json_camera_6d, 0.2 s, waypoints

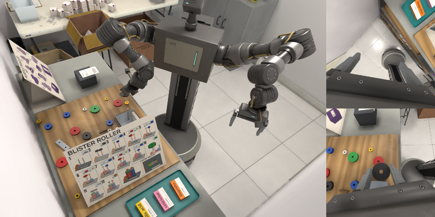R -224 -96 1323, -48 23 85, 67 -52 52, 48. L 362 86 997, -8 66 75, -93 -33 19, 110. Base. Camera 1090, 8 -66 -75
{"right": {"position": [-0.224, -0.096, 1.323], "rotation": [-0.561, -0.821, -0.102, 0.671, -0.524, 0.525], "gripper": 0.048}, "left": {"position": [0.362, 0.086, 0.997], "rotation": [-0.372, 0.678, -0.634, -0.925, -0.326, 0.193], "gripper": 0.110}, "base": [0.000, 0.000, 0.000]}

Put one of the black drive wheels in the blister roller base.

{"right": {"position": [-0.205, -0.069, 1.278], "rotation": [-0.650, -0.737, -0.185, 0.525, -0.611, 0.592], "gripper": 0.038}, "left": {"position": [0.361, 0.086, 0.997], "rotation": [-0.372, 0.678, -0.635, -0.925, -0.327, 0.193], "gripper": 0.110}, "base": [0.000, 0.000, 0.000]}
